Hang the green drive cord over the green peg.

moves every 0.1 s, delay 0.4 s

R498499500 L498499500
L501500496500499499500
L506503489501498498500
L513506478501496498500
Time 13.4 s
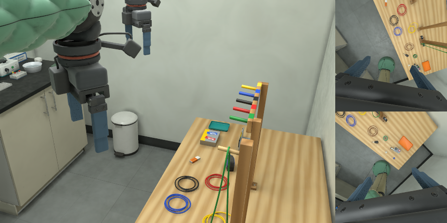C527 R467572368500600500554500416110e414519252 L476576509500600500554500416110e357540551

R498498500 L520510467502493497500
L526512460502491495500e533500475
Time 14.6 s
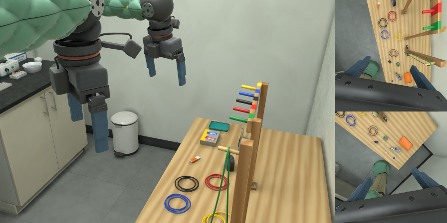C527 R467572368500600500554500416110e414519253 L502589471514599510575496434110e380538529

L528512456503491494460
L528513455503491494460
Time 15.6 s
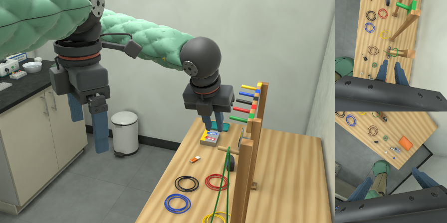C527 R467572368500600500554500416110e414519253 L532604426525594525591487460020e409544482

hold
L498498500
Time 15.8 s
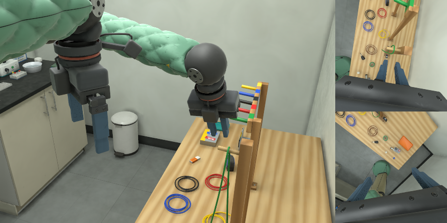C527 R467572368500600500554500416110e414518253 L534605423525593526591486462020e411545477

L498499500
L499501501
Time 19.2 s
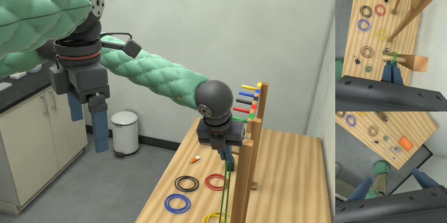C527 R467572369500600500554500416110e414518253 L541627429526593527591485462004e416559477

L468489517
L469492523
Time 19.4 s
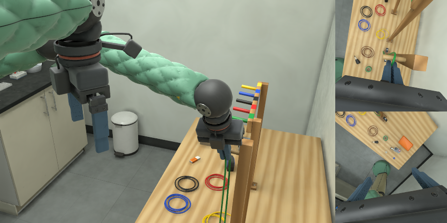C527 R467572369500600500554500416110e414518253 L540626429526593527591485462004e415558477

L483495532
L498496542
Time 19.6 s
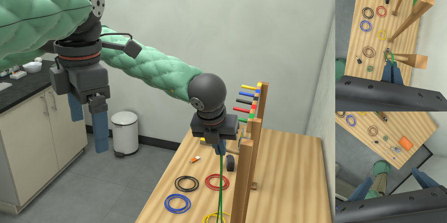C527 R467572368500600500554500416110e414518253 L536623430526593527591485462004e413553481

L509498547
L515499549
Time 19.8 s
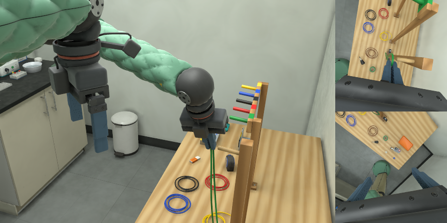C527 R466571369500600500554500416110e414518253 L529621434527593527591485462004e410549488

L517499549
L517498548
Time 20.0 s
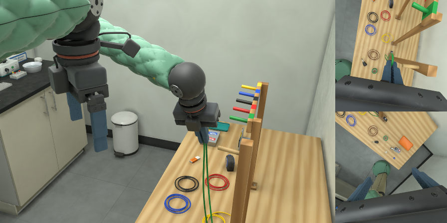C527 R466571369500600500554500416110e414518253 L527620442526593527591485462004e406547494

L516497544
L516497540
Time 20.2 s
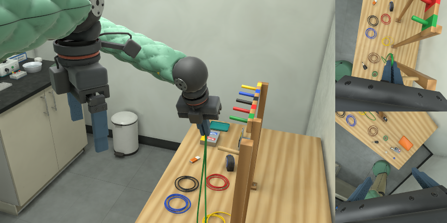C527 R467572369500600500554500416110e414519253 L530620452526593526591485462004e405549499

L514499531
L511499523
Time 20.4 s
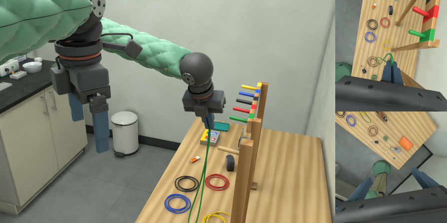C527 R467572369500600500554500416110e414519253 L534620462526593526591486462004e405551502

L507498513
L503498507
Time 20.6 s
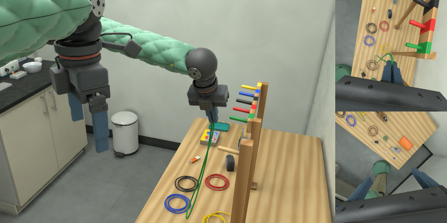C527 R467572369500600500554500416110e414519253 L538620471526593526591486462004e405554504

hold
hold
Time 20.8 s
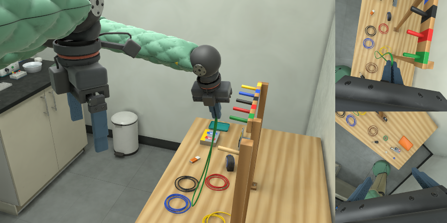C527 R466572369500600500554500416110e414519253 L541620477526593526591485462004e406556504

L497498501
hold
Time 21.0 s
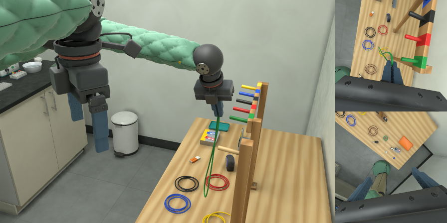C527 R467572369500600500554500416110e414519253 L543620479526593527591485462004e406558504

hold
hold
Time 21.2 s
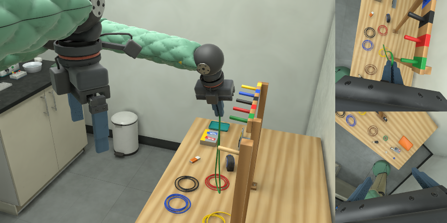C527 R467572368500600500554500416110e414519253 L543620479526593527591485462004e406558503

hold
L498498500
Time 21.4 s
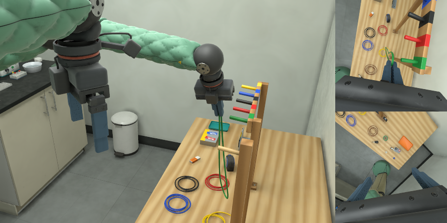C527 R466572369500600500554500416110e414519253 L543620480526593527591485462004e406558504

hold
hold
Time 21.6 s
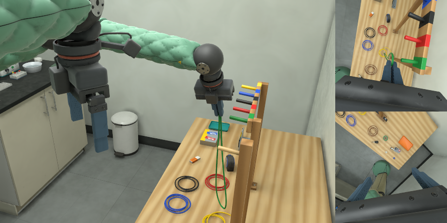C527 R467572369500600500554500416110e414519253 L543620480526593527591485462004e406558504

hold
hold
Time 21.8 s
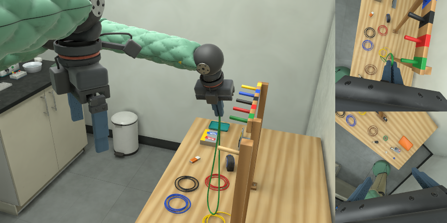C527 R467572369500600500554500416110e414519253 L543620480526593527591485462004e406558503

hold
hold
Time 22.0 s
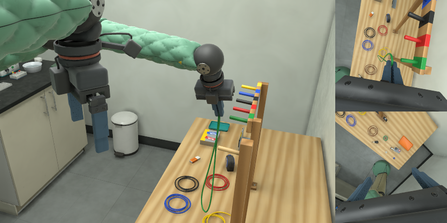C527 R467572368500600500554500416110e414519253 L543620479526593527591485462004e406558503

hold
hold
